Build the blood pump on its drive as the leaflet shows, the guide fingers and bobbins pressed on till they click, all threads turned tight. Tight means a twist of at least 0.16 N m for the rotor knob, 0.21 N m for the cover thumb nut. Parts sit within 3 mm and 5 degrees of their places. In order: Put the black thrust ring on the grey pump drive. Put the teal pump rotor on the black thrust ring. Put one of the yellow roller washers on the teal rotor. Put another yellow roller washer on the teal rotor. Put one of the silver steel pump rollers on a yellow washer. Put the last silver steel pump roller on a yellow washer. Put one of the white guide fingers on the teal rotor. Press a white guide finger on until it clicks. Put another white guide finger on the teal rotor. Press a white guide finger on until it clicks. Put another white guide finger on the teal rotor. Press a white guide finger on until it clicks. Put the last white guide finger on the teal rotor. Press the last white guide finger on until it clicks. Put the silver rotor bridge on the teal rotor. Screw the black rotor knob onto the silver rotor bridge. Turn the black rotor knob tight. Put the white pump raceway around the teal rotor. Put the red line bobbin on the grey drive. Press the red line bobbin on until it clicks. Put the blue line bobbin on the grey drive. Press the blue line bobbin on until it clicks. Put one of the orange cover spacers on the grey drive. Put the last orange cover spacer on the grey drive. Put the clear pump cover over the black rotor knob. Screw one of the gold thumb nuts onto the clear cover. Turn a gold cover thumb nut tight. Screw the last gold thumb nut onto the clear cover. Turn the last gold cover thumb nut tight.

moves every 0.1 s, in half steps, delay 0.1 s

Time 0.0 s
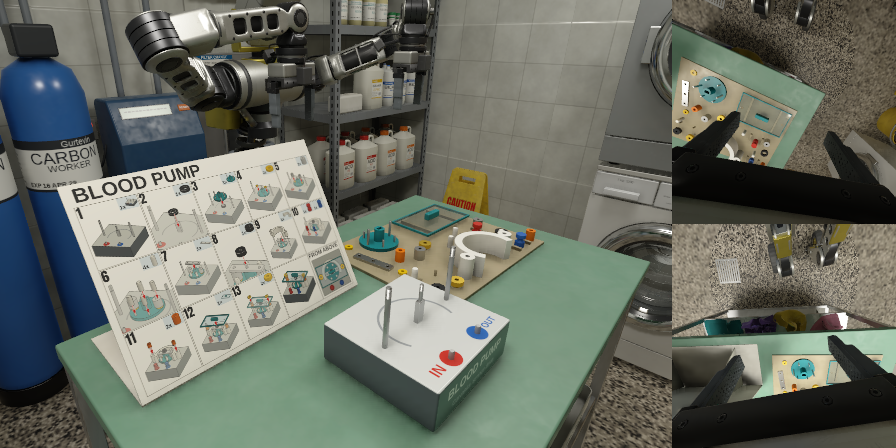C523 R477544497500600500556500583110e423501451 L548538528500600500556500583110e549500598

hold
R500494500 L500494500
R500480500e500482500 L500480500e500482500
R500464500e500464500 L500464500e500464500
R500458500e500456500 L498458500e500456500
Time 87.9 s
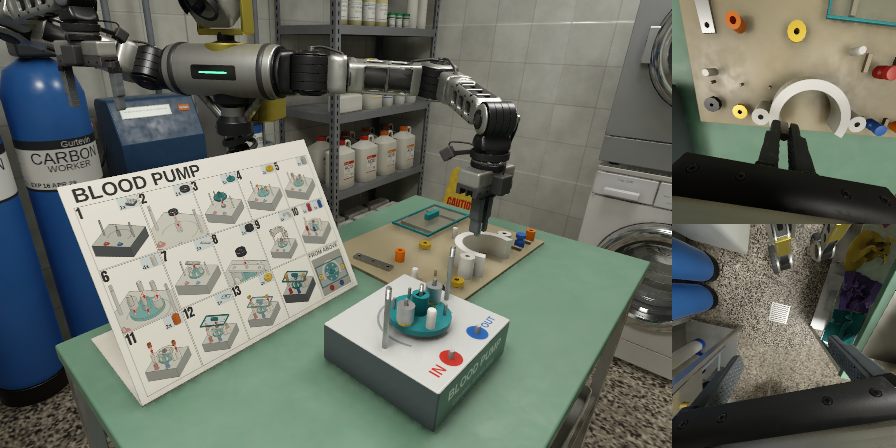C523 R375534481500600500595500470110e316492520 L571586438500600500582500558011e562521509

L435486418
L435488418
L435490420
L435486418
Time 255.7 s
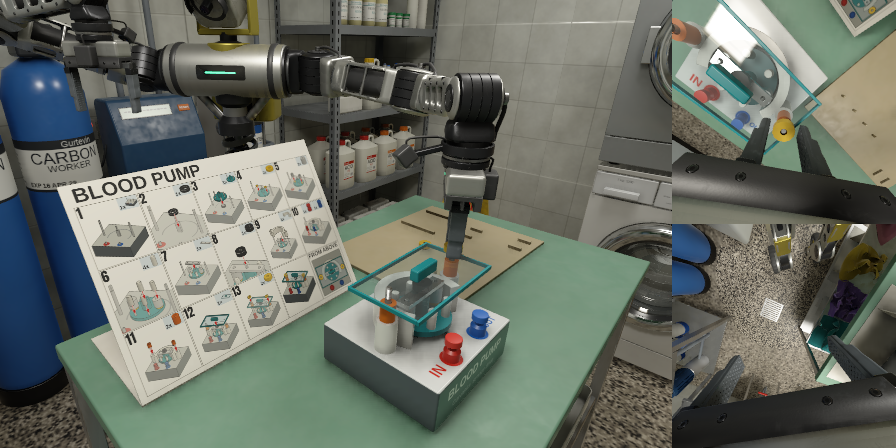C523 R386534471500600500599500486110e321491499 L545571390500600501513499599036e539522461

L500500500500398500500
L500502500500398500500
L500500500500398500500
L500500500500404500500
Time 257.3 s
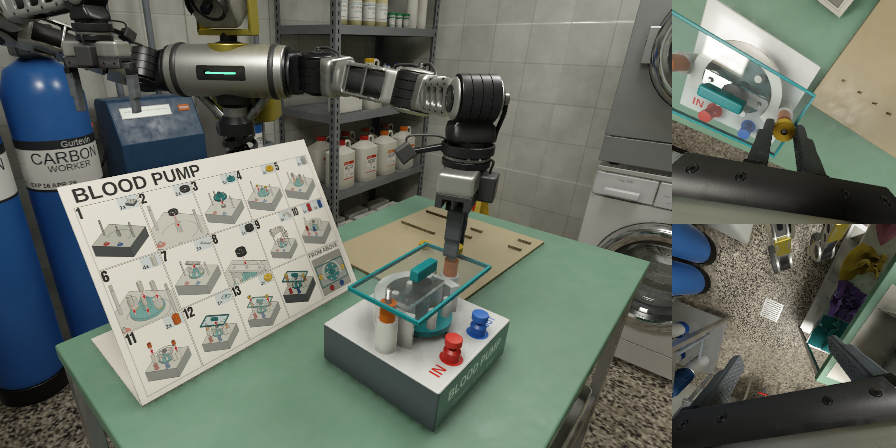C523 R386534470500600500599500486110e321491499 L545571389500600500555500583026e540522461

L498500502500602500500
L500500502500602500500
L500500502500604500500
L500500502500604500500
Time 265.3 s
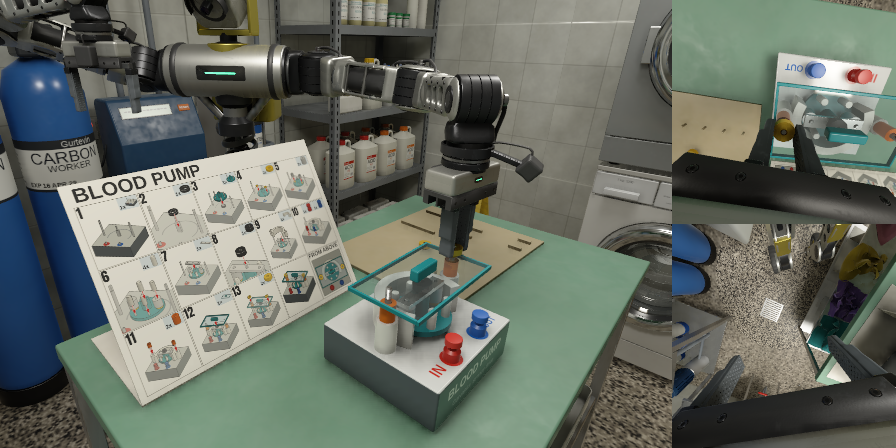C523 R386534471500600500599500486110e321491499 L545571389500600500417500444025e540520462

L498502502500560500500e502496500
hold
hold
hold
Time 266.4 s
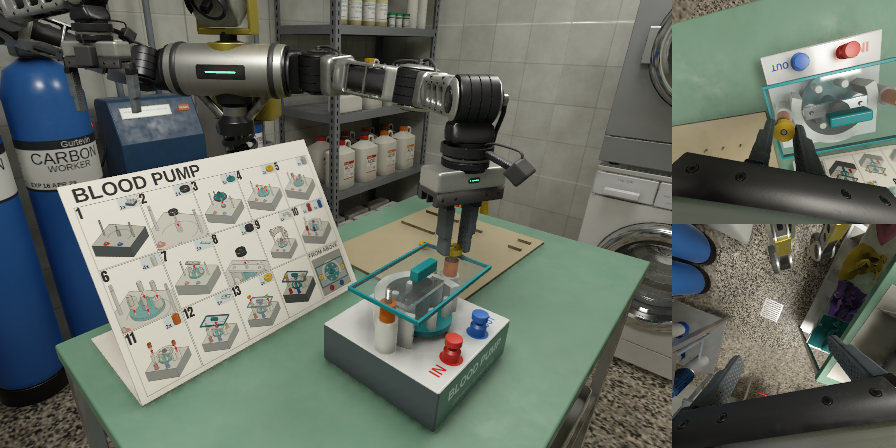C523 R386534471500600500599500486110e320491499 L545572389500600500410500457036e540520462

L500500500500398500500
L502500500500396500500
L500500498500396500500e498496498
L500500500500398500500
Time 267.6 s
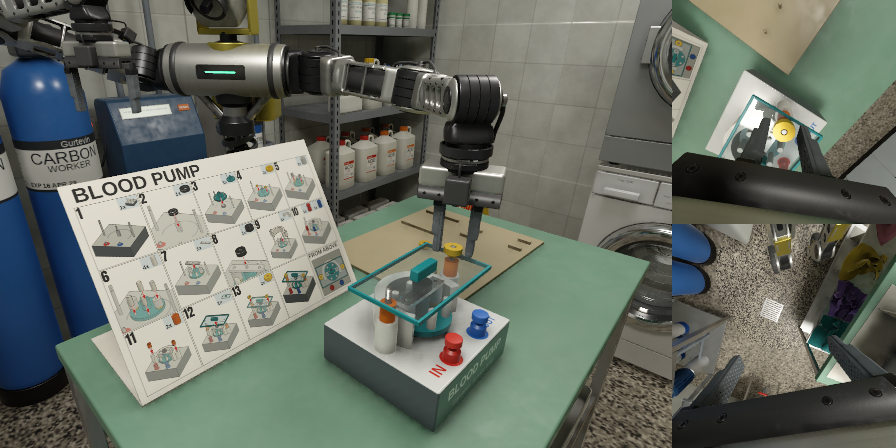C523 R386534471500600500599500486110e320491499 L545572389501600500594499467036e540521461

L500500502500398500500
L500500502500398500500
L500500500500396500500e500496498
L500500500500396500500
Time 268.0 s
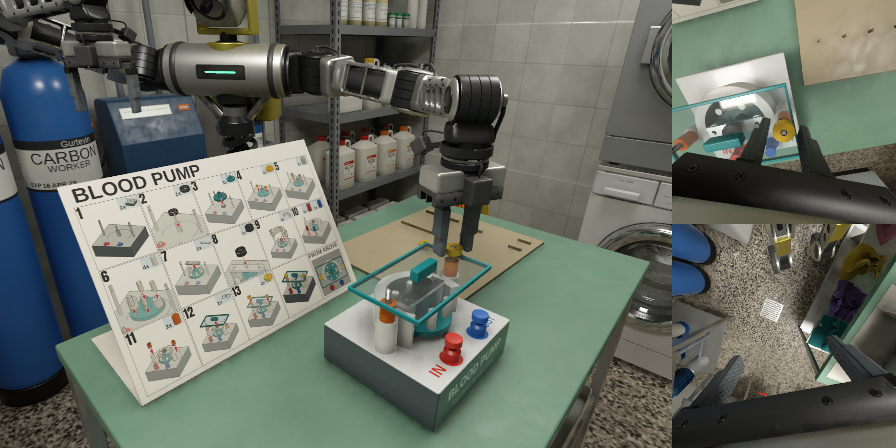C523 R386534471500600500599500486110e320491499 L545572390500600500590500543036e540522461

L500500500500398500500
L500502500500398500500
L500500498500398500500
L500500500500398500500
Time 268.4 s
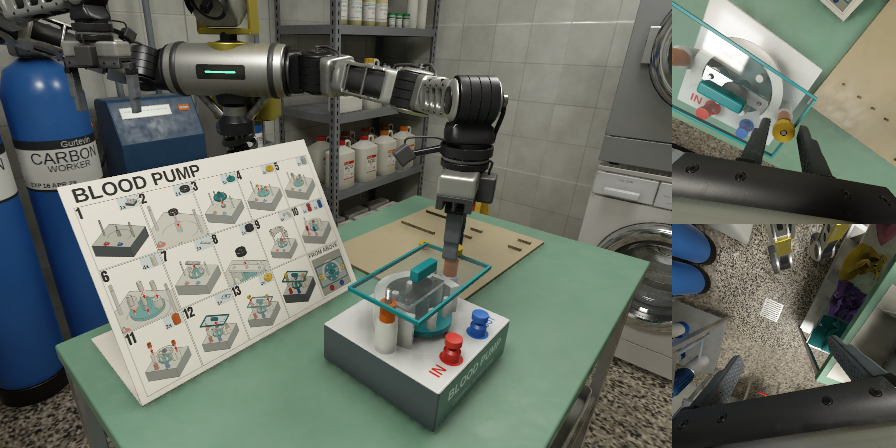C523 R386534471500600500599500486110e320491499 L545572390500600500533500594036e540522461

L500500500500398500500e502496504
L500500500500396500500
L500498500500396500500
L500500500500398500500
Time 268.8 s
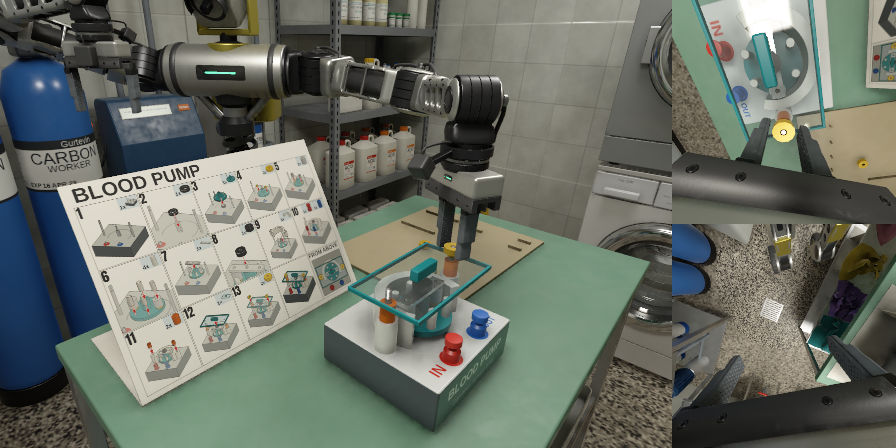C523 R386534471500600500599500486110e320491499 L545572390500600500456500590036e540522461

L500500500500406500500
L500500500500440500500
L500500500500486500464
L500500500500542500500
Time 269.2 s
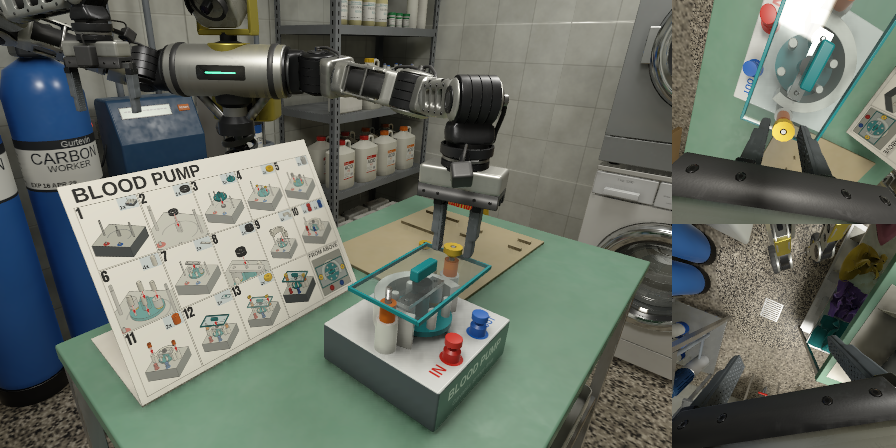C523 R386534471500600500599500486110e321491499 L545572390500600500416500554036e539523461

L500500500500584500500
L500500500500600500500
L500500500500602500500e502490504
L500500500500602500500
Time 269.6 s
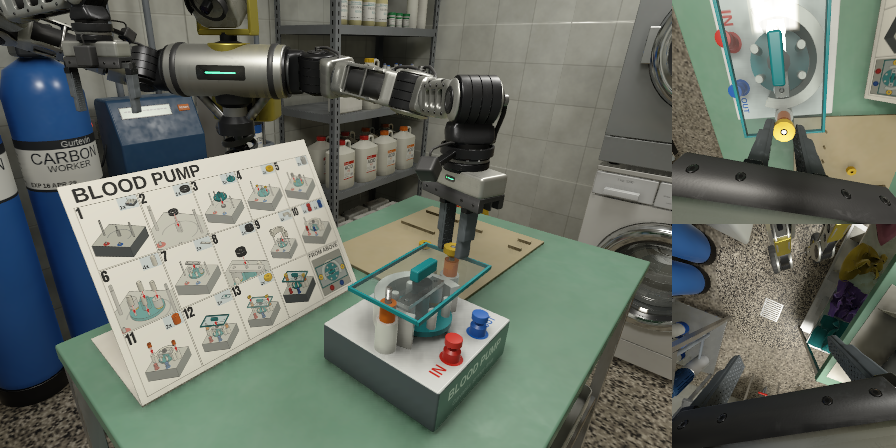C523 R386534471500600500599500486110e321491499 L545572389500600500462500592026e539523461

L500500500500602500500
L500500500500604500500
L500500500500604500500
L500500500500602500500
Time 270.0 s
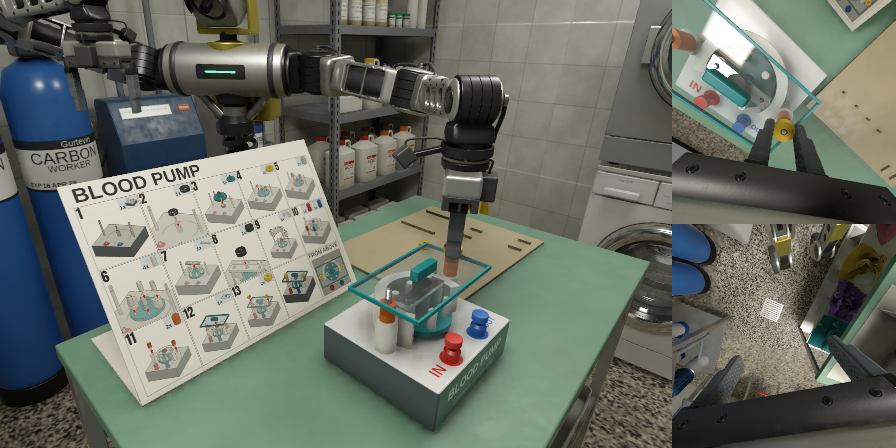C523 R386534471500600500599500486110e320491499 L545572389500600500539500592026e539522461

L500500500500602500500
L500500500500604500500
L500500500500604500500e502494502
L500500500500602500500
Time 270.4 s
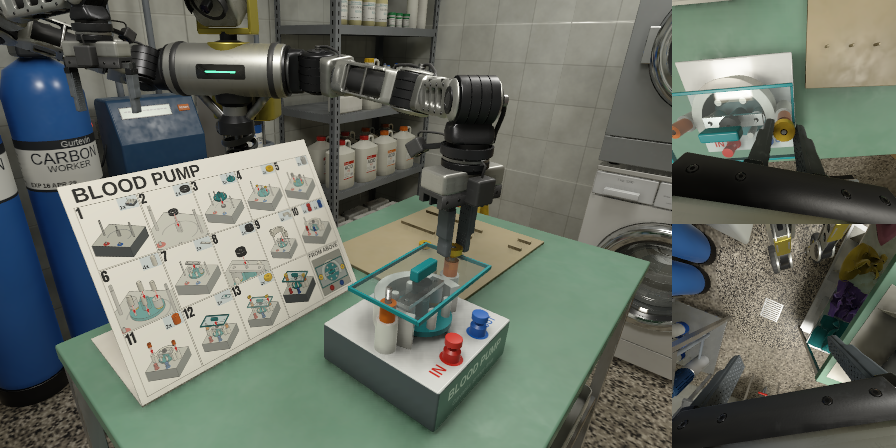C523 R386534471500600500599500486110e320491499 L545572389500600500593500538026e539522461

L500500500500602500500
L500500500500602500500
L500500500500604500500
L500500500500604500500
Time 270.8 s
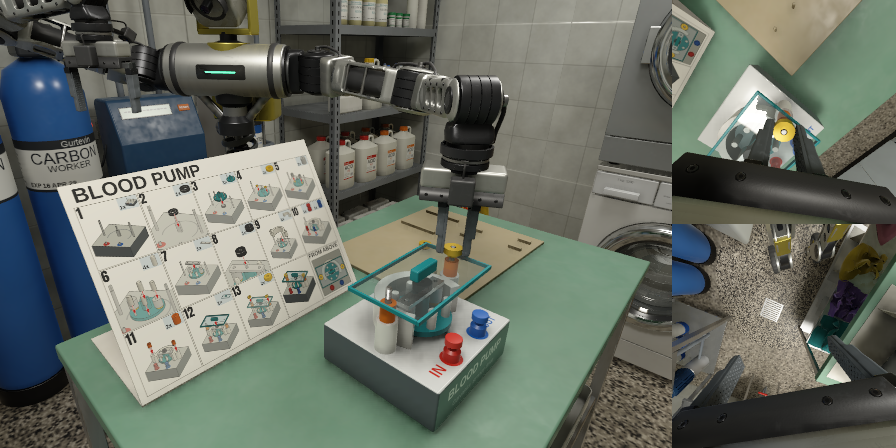C523 R386534471500600500599500486110e320491499 L545572389500600500592500462026e540521461

L500500500500602500500e502494504
L500500500500602500500
L500500500500604500500
L500500500500604500500
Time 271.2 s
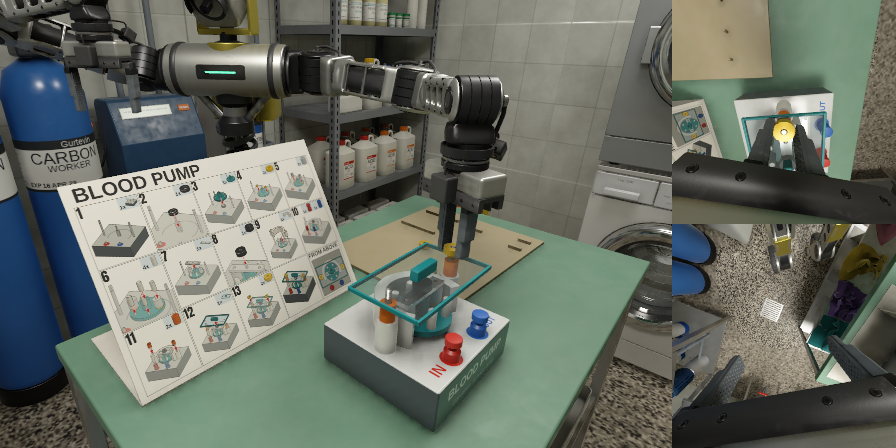C523 R386534471500600500599500486110e320491499 L545572389500600500538500407026e540521461

L500500500500602500500
L500500500500602500500
L500500500500602500500e502494504
L500500500500602500500
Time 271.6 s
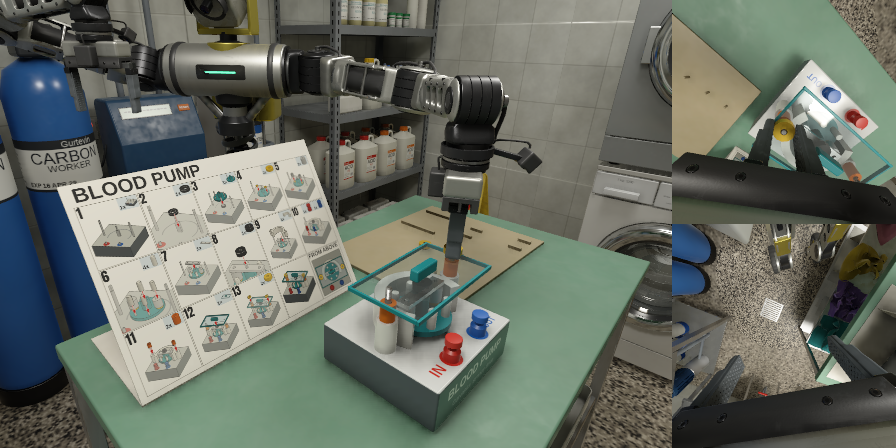C523 R386534471500600500599500486110e320491499 L545572389500600500461500408026e540521461

L500500500500604500500
L498500500498604500500
L498500500498596500500
L500500500500560500500
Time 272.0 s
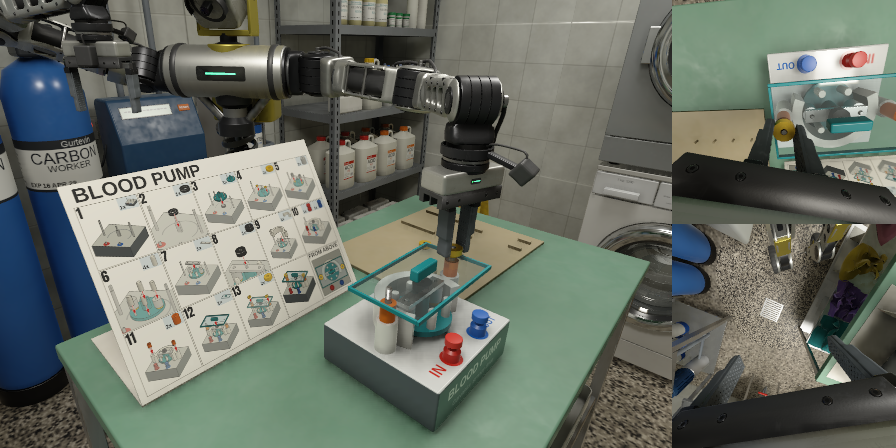C523 R386534471500600500599500486110e321491499 L545572389500600499408500462026e540521462

hold
hold
hold
L500500500500456500510
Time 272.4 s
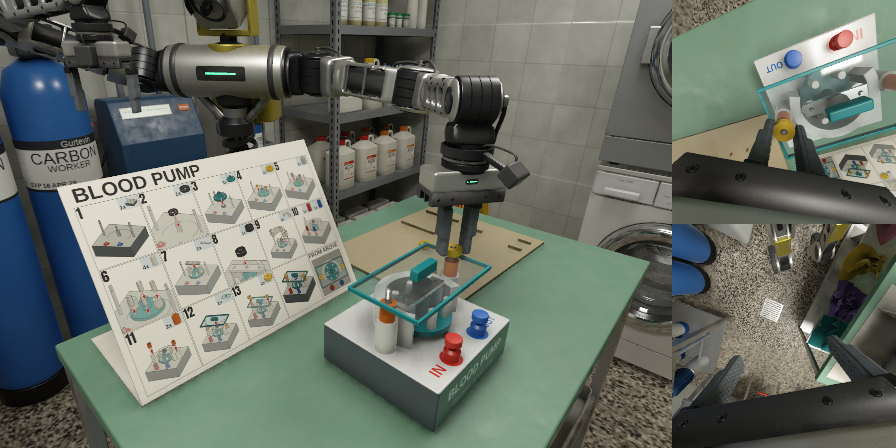C523 R386534471500600500599500486110e321491499 L545572389500600500402500478026e540521462

L500500500500412500500e500496500
L500500500500398500500
L500502500500398500500
L498502500500398500500
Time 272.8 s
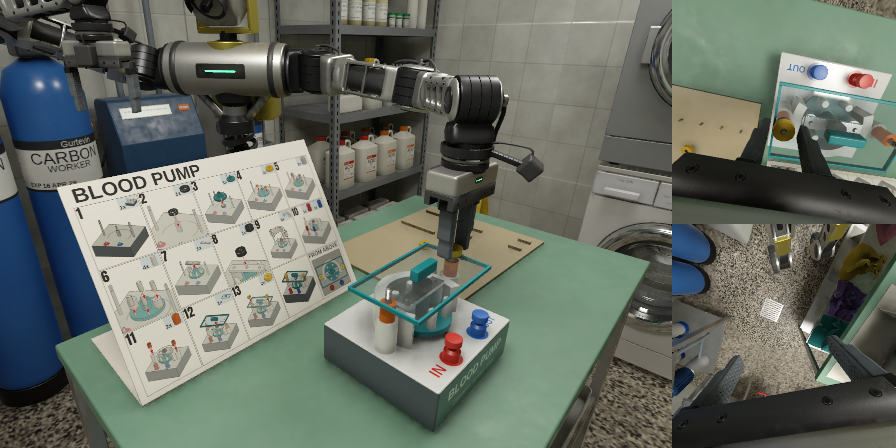C523 R386534471500600500599500486110e320491499 L545572389500600500433500425036e540520462

L498500500500398500500
L500500502500398500500e502496500
L500500500500398500500
L502498500500396500500
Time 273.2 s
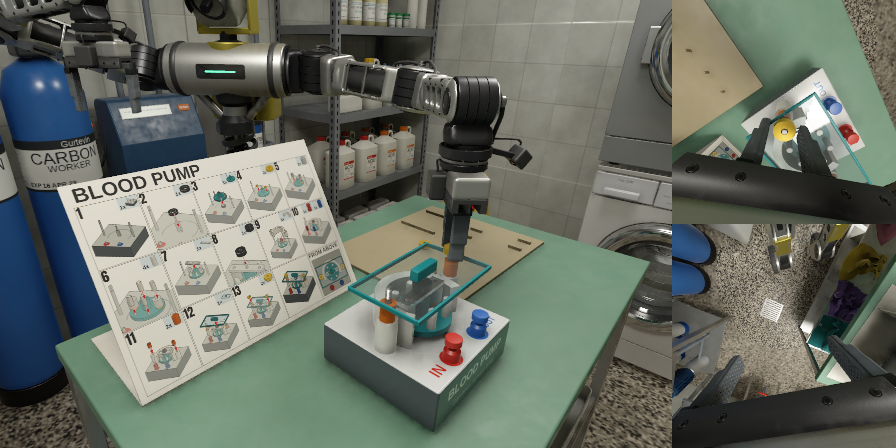C523 R386534471500600500599500486110e320491499 L545572390501600500505500400036e540521462

L500500500500396502500
L500500500500398500500
L500500500500398500500
L500500500500398500500e500496500
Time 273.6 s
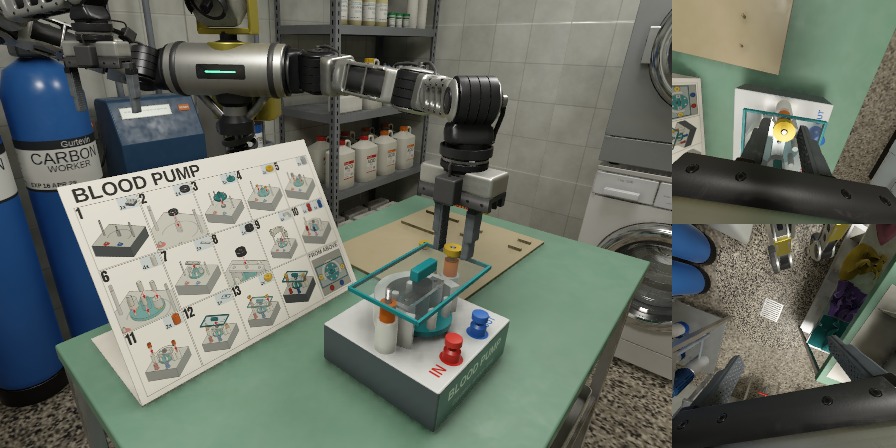C523 R386534471500600500599500486110e320491499 L545572389501600500574500433036e540521461

L500500502500398500500
L500500500500396500500
L500500500500396500500
L500500500500398502500
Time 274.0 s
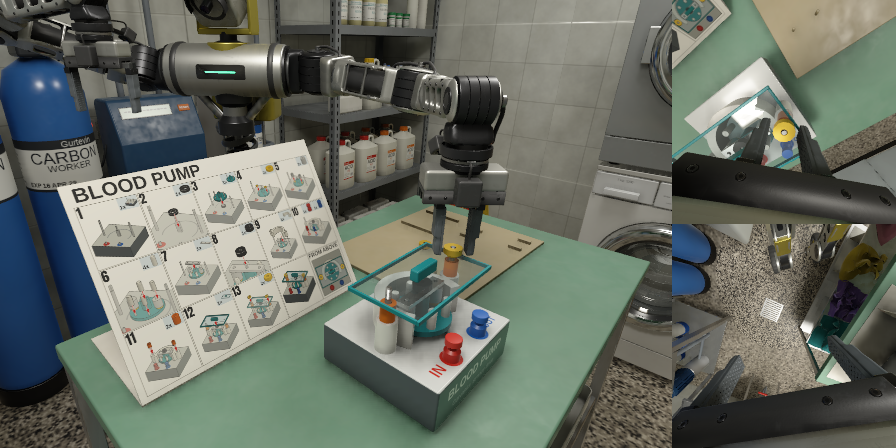C523 R386534471500600500599500486110e320491499 L545572389501600500600499506036e540521461

L502500502500398502500
L500500500500398500500e500500500
L500500500500398500500
L500500500500398500500
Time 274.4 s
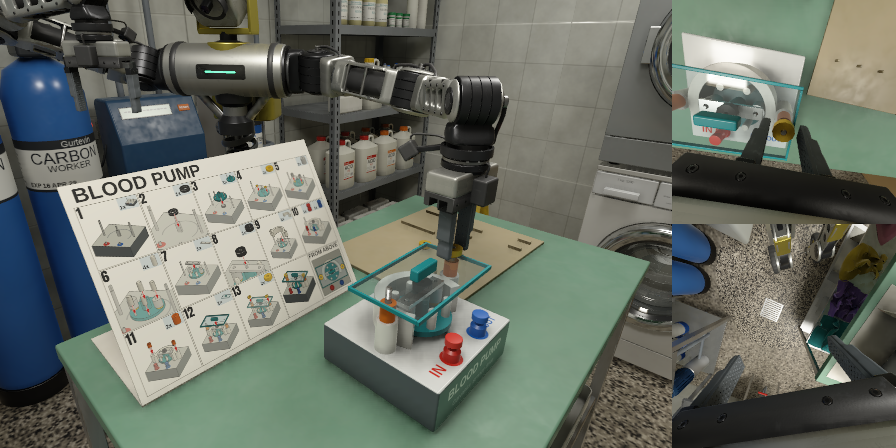C523 R386534471500600500599500486110e320491499 L545572390500600500567500574036e540522461

L500500500500398500500
L498500500500396500500e502496502
L500500500500396500500
L502500500500398500500
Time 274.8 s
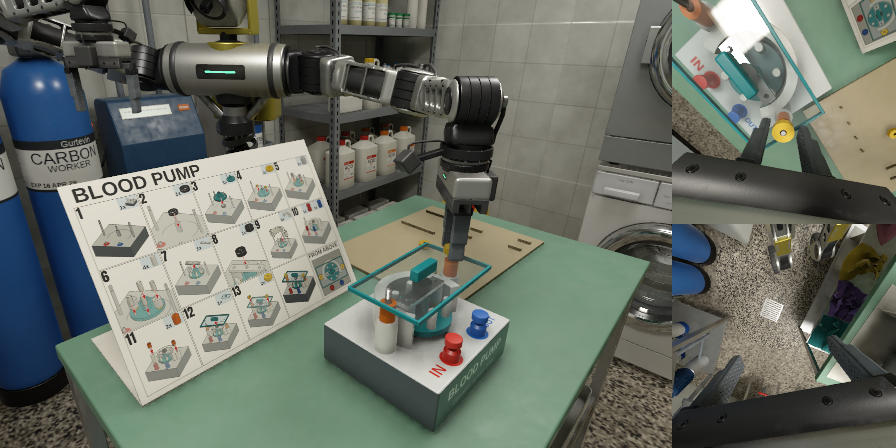C523 R386534471500600500599500486110e320491499 L545572390500600500494500600036e540522461

L500500500500398500500
L500500500500398500500
L500500500500404500500
L500500500500440500500
